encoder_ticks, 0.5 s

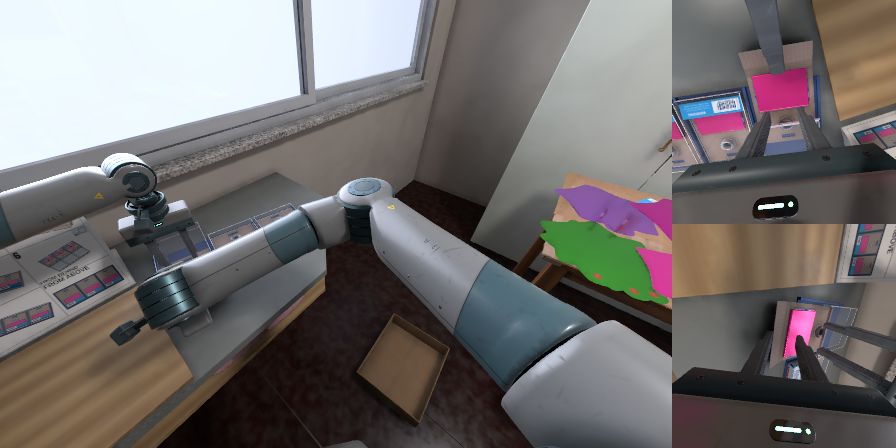R joints 83 -11 -99 103 -137 84 2, 518 264 36, 55 28 -79, 70 35 62, 43. L joints 86 50 -86 101 -93 91 77, 612 310 59, 0 0 -100, -45 89 0, 49. Torso joints 579. Base. Head -9 40. Camera 139 -11 553, 75 -12 -65, -16 -99 0
2993,1925,924,3219,488,3006,2069,43,3022,2619,1073,3196,992,3087,2927,49,579,0,0,2048,1943,2508

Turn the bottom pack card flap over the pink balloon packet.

2988,1925,896,3210,399,2984,2089,43,3022,2619,1073,3196,992,3087,2927,49,579,0,0,2048,1943,2508
